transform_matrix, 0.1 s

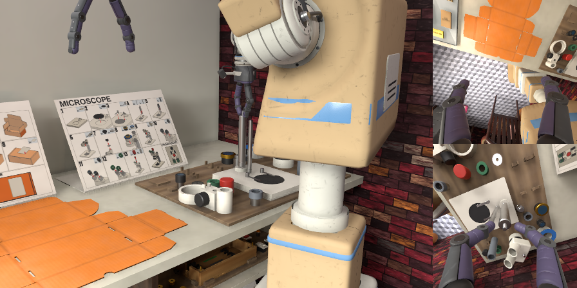R 351 -331 226, 0 0 -100, 74 -67 0, 34, tips 0 -26 146, 0 25 146. L 350 289 439, 0 0 -100, 0 -100 0, 126, tips 0 75 146, 0 -74 147. Base. Camera -214 899 452, 46 -86 -24, -88 -48 1
right matrix: 0.670 0.742 0.003 0.351 0.742 -0.670 -0.001 -0.331 0.002 0.003 -1.000 0.226; gripper: 0.034; thumb: 0.000 -0.026 0.146; index: 0.000 0.025 0.146
left matrix: 1.000 0.000 -0.001 0.350 0.000 -1.000 0.001 0.289 -0.001 -0.001 -1.000 0.439; gripper: 0.126; thumb: 0.000 0.075 0.146; index: 0.000 -0.074 0.147
base: 0.000 0.000 0.000

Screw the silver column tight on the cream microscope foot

right matrix: 0.610 0.793 0.006 0.351 0.793 -0.610 -0.007 -0.331 -0.001 0.009 -1.000 0.220; gripper: 0.035
left matrix: 1.000 0.000 -0.002 0.350 0.000 -1.000 0.001 0.289 -0.002 -0.001 -1.000 0.439
